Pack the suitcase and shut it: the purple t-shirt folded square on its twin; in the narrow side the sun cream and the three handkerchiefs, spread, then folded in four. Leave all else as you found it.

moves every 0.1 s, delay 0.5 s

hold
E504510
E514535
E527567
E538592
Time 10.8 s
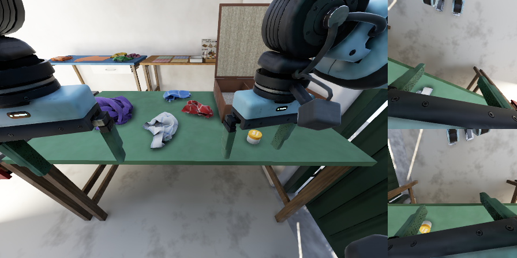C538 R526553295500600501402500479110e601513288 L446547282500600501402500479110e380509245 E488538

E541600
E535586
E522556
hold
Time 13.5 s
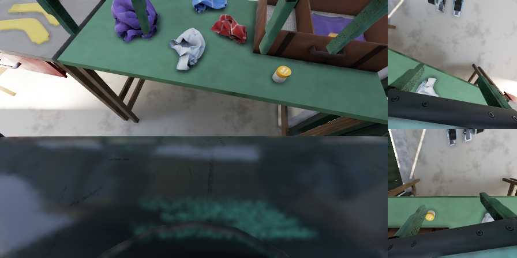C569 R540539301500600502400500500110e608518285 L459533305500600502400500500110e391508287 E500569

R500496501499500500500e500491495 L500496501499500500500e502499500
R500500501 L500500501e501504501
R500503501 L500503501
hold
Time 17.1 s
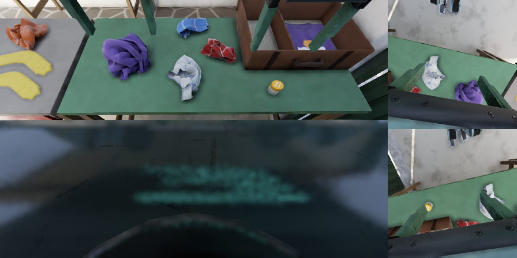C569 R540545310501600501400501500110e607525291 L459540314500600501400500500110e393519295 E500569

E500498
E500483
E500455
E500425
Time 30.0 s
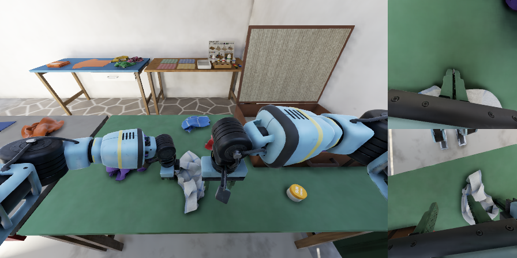C541 R514604294500600500400500499060e591548293 L467643324500600500500500600003e402565291 E500541

R483517497500516500500 L488483501500497500500
R482517496500515500500 L484485500500494500500
R482518495500515500500 L480487500500493500500
R483517495500515500497 L478487501500492500500
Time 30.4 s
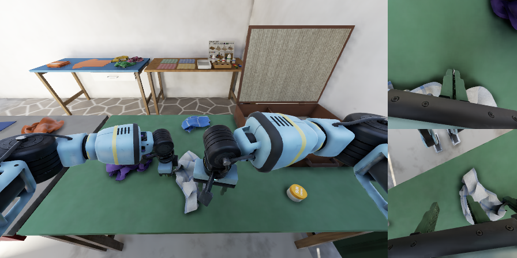C541 R508609293500600500402500520057e585551295 L466636324500600500499500600003e400562291 E500541

R486514496500515500500 L479490500500492501500
R489511497500514500500 L484493500500493501500
R494506499500509501500 L491496500500496500500
hold
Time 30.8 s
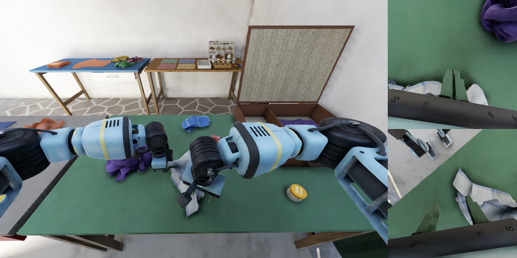C541 R502616292500600500408500540053e577556297 L461630325500600500496500600003e394557290 E500541

R500500500500500500500
hold
hold
hold
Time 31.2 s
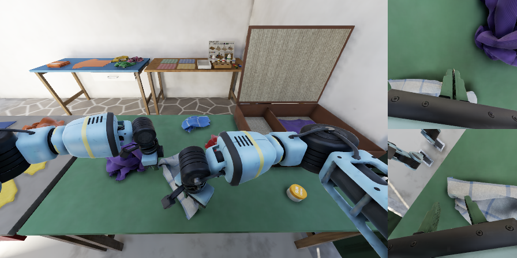C541 R495623290501600500420500560050e571561297 L453625325500600500484500599003e388555286 E500541

R498503498500494500500
R496506497500489500503
R495509496500487500500
R495510495500487500500
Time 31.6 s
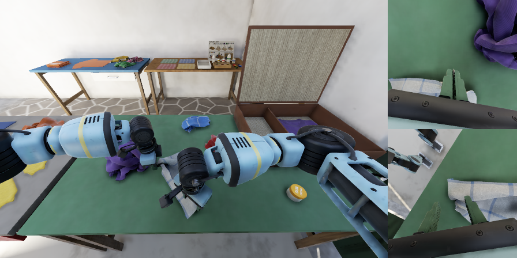C541 R494624290500600500423500564050e570561297 L451624325500600500482500598003e387555286 E500541

R494512495500487500500
R494513496500487501500
R494513496500488501500
R495513496500488500503
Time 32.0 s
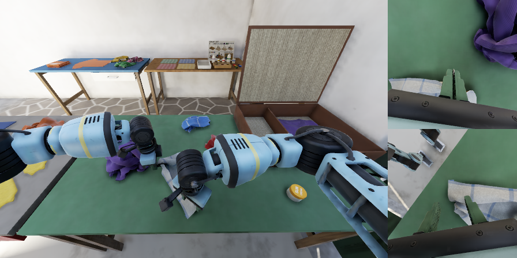C541 R493625290500600500419500559050e569562298 L451624325500600500482500598003e387555286 E500541

R496513497500487500500
R497513498500488500500
R499512499500493500500
R500512499
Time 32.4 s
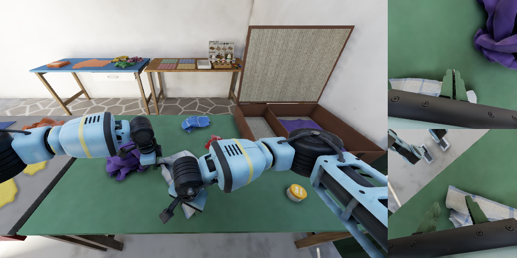C541 R491630288500600500409500542053e566564297 L451624325500600500482500598003e387555286 E500541

R500512500
R500512500
R500510500
R500507500
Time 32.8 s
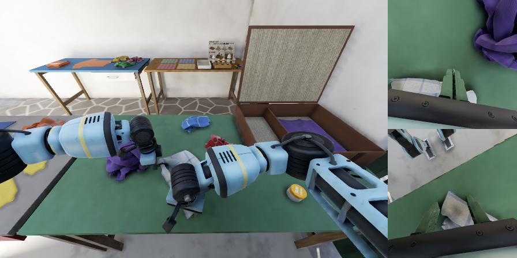C541 R489635286500600500403500524056e564567297 L451624325500600500482500598003e387555286 E500541

R500504500
hold
hold
hold
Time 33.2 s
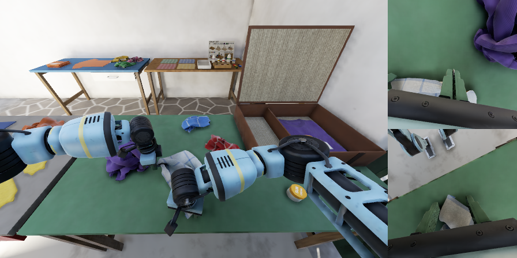C541 R489641286500600500402500520056e563569296 L451624325500600500482500598003e387555286 E500541

R500500500500500500484
R500501500500500500474
hold
hold
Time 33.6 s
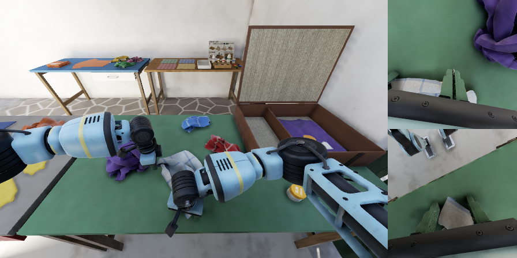C541 R489643286500600500402500520056e563570296 L451624325500600500482500598003e387555286 E500541

hold
R500500500500500500490
hold
hold
hold
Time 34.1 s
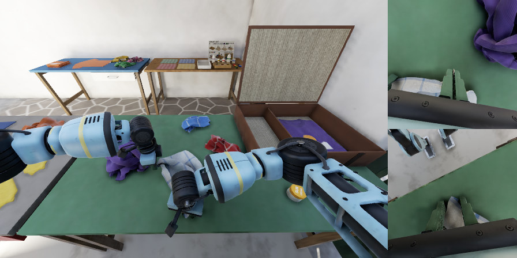C541 R489644286500600500402500520030e563571296 L451624325500600500482500598003e387555286 E500541

hold
hold
hold
hold
